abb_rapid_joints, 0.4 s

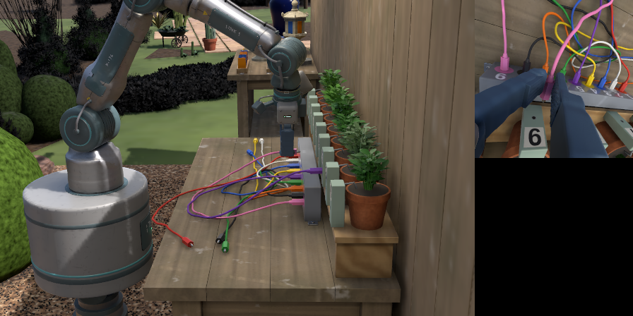R joints 21 25 95 14 64 -23, 553 -139 149, 2 22 -97, 6 97 22, 12. Torso joints 106. Base. Camera 425 -1588 610, 0 95 -31, 100 -1 -3
MoveAbsJ [20.5,24.7,95.1,13.7,64.4,-23.2], vmax, fine, tool0;
g_MoveTo 12.2;
Set_torso [105.9];
Set_base [0.0,0.0,0.0];

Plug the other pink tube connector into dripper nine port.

MoveAbsJ [20.4,25.9,93.4,13.7,64.7,-23.0], vmax, fine, tool0;
g_MoveTo 0.3;
Set_base [0.2,0.0,0.0];
